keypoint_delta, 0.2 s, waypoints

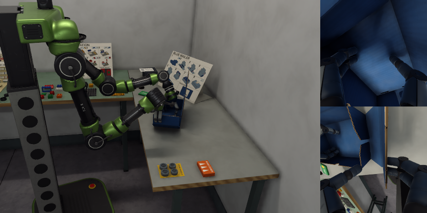R 22 709 1250, 6 93 35, -13 36 -92, 46, tips 0 -32 129, 12 31 131, -12 31 131. L 91 794 1456, 0 100 1, 73 1 -68, 72, tips 0 45 145, 12 -44 146, -12 -44 146. Base. Camera 1613, 2 46 89, 100 -4 0

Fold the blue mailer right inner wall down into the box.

R511476559496502496498499504t500500500i500499500m500499500 L498518500495501504502500498t500501501i500497501m500511501 B500500500
